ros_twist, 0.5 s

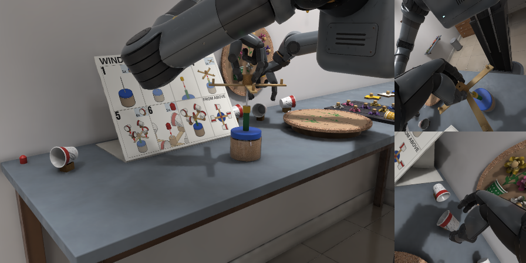R 649 -236 88, 0 -1 -100, 86 52 -1, 64, tips 16 6 123, 27 87 125, 6 87 124, -13 40 66. L 378 78 221, -1 -1 -100, 66 76 -1, 18, tips 16 -30 123, 25 -65 125, 6 -63 124, -13 -42 57. Base. Camera -357 727 360, 80 -54 -28, -56 -83 -1

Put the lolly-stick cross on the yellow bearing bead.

right_twist: {linear: {x: 0.000, y: 0.000, z: 0.000}, angular: {x: 0.00, y: 0.00, z: 0.00}}
right_gripper: {position: 0.064}
right_thumb: {thumb_x: 0.000, thumb_y: 0.000, thumb_z: 0.000}
right_index: {index_x: 0.000, index_y: 0.000, index_z: 0.000}
right_middle: {middle_x: 0.000, middle_y: 0.000, middle_z: 0.000}
right_ring: {ring_x: 0.000, ring_y: 0.000, ring_z: 0.000}
left_twist: {linear: {x: -0.001, y: 0.000, z: -0.013}, angular: {x: -0.01, y: 0.01, z: 0.00}}
left_gripper: {position: 0.003}
left_thumb: {thumb_x: 0.000, thumb_y: 0.000, thumb_z: 0.000}
left_index: {index_x: 0.000, index_y: 0.000, index_z: 0.000}
left_middle: {middle_x: 0.000, middle_y: 0.000, middle_z: 0.000}
left_ring: {ring_x: 0.000, ring_y: 0.000, ring_z: 0.000}
cmd_vel: {linear: {x: 0.000, y: 0.000}, angular: {z: 0.000}}
